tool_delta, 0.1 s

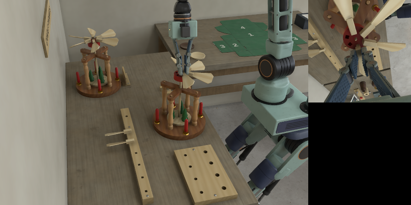R 108 617 1096, 4 96 -27, 99 1 17, 11. Base. Camera 900, 0 58 82, 100 1 0

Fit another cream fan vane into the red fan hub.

R502501506499500496489 B500500500
